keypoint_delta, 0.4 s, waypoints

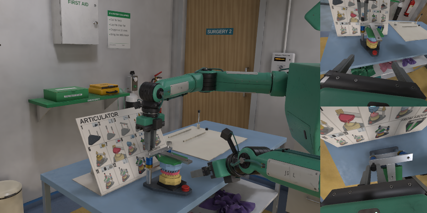R -29 372 1035, -1 100 1, 66 0 75, 17. L 168 385 849, -42 50 76, 88 1 48, 110. Base. Camera 540, 1 21 98, 100 -3 0

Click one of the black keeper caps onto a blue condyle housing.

R501517499508500514486500489 L500500500 B500500500
